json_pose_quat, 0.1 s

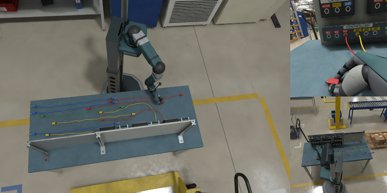R 432 -307 893, 72 1 -69, 6 -100 4, 6, tips 16 31 124, 16 60 125, 6 43 75. Base. Camera 200 -1088 2802, 3 38 -92, 98 19 11
{"arm": {"position": [0.432, -0.307, 0.893], "rotation": [0.007, 0.918, 0.034, 0.394], "gripper": 0.006, "thumb": [0.016, 0.031, 0.124], "index": [0.016, 0.060, 0.125], "middle": [0.006, 0.043, 0.075]}, "base": [0.000, 0.000, 0.000]}

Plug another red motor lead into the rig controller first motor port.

{"arm": {"position": [0.432, -0.307, 0.894], "rotation": [0.008, 0.919, 0.033, 0.394], "gripper": 0.000, "thumb": [0.015, 0.042, 0.121], "index": [0.017, 0.052, 0.122], "middle": [0.006, 0.043, 0.072]}}
